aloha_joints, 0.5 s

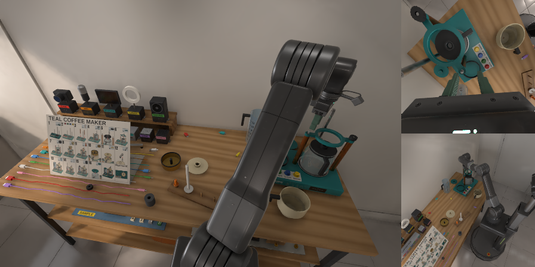R joints 27 49 49 0 82 96, 599 -354 309, -1 0 -100, -83 55 0, 41. Torso joints 529. Base. Camera -83 12 780, 76 12 -64, 15 -99 0
[0.478, 0.848, 0.855, -0.005, 1.440, 1.681, 0.37, 0.529, 0.000, 0.000, 0.000]

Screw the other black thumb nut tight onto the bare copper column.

[0.316, 0.678, 1.216, 0.000, 1.254, 1.731, 0.38, 0.529, 0.000, 0.000, 0.000]
